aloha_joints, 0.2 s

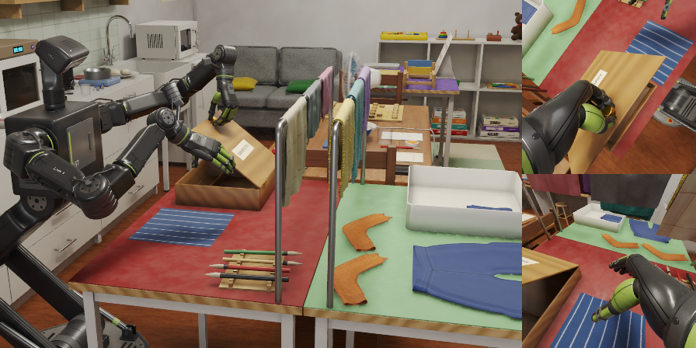R joints 75 28 -55 108 -124 80 -102, 521 4 977, 2 53 -85, 100 2 4, 96, tips 15 -10 124, 21 104 125, 4 104 125, -12 105 122, -28 103 103. L joints 99 56 -63 82 104 -115 13, 426 322 1038, -53 0 -85, -77 42 48, 11, tips 15 -35 124, 21 -62 126, 3 -60 125, -12 -56 122, -27 -57 109. Torso joints 290. Base. Camera 1073 -1753 1527, -22 93 -30, 97 22 -1
[1.726, 0.977, -1.107, 1.430, 1.814, -2.004, 0.235, 0.12, 0.015, -0.035, 0.124, 0.021, -0.062, 0.126, 0.003, -0.060, 0.125, -0.012, -0.056, 0.122, -0.027, -0.057, 0.109, 1.311, 0.489, -0.960, 1.878, -2.170, 1.390, -1.779, 1.00, 0.015, -0.010, 0.124, 0.021, 0.104, 0.125, 0.004, 0.104, 0.125, -0.012, 0.105, 0.122, -0.028, 0.103, 0.103, 0.290, 0.000, 0.000, 0.000]

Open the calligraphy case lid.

[1.726, 0.977, -1.107, 1.432, 1.813, -2.002, 0.235, 0.10, 0.016, -0.035, 0.124, 0.021, -0.059, 0.125, 0.004, -0.060, 0.125, -0.012, -0.056, 0.122, -0.027, -0.057, 0.109, 1.226, 0.464, -0.923, 1.921, -2.235, 1.311, -1.711, 1.00, 0.015, -0.010, 0.124, 0.021, 0.104, 0.125, 0.004, 0.104, 0.125, -0.012, 0.104, 0.122, -0.028, 0.103, 0.103, 0.291, 0.000, 0.000, 0.000]
